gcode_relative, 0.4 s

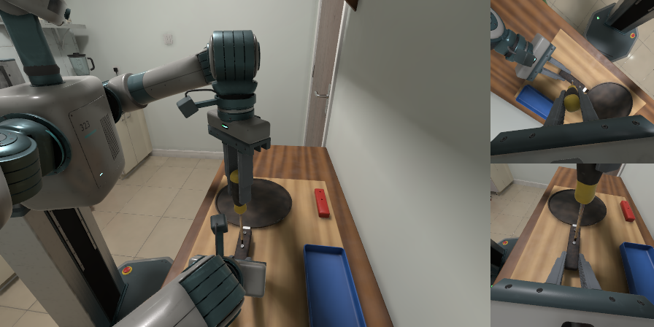R 473 -277 50, 19 68 -71, 96 -26 0, 29. L 483 -237 219, 0 0 -100, -53 85 0, 29. Base. Camera 455 -623 505, 9 87 -49, 99 -12 -2

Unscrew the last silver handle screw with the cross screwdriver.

T1 G91 G1 X0.0 Y0.0 Z0.0 A0.0 B0.0 C0.0 S0.4
T2 G91 G1 X0.0 Y2.0 Z-6.3 A0.0 B0.1 C-29.7 S0.1
